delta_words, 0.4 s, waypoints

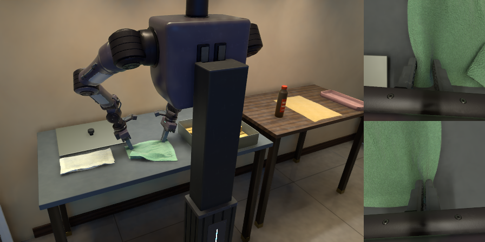R -90 793 1344, -31 94 -14, -39 0 92, 4. L -261 793 1273, 31 94 13, 39 0 -92, 26. Base. Camera 1630, 1 45 89, 100 -2 0

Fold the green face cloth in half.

R right 1 down 4 tipaway 0 close 4 L down 3 away 1 tipaway 0 close 18 B500500500
